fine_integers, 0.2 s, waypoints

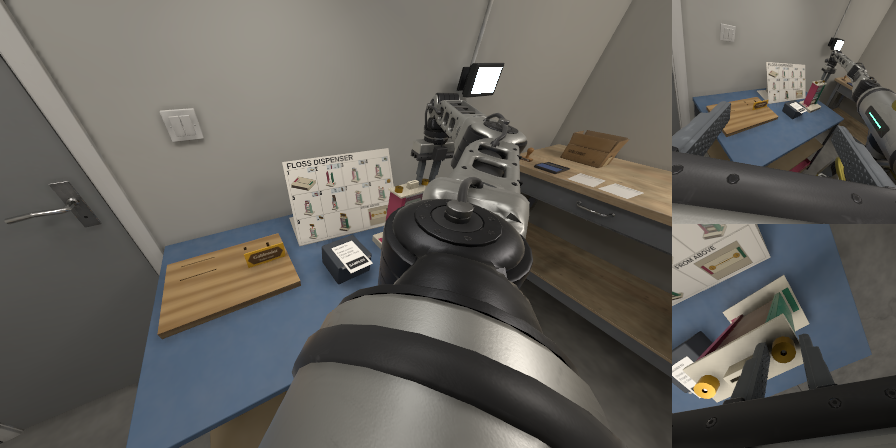R 84 -792 244, 0 0 -100, -82 -57 1, 33. L 375 247 496, 7 -98 -16, -99 -8 7, 110. Base. Head -66 37. Camera 76 -80 557, 33 -73 -60, -91 -41 0
8365,-79191,24389,27767,-14573,-39,3300,37473,24652,49615,14204,-12293,11243,11000,0,0,0,-11499,6428

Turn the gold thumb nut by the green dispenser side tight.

8362,-79189,24389,30463,-7422,-16,3300,37472,24673,49613,14210,-12290,11242,11000,-18,1,1,-11474,6422
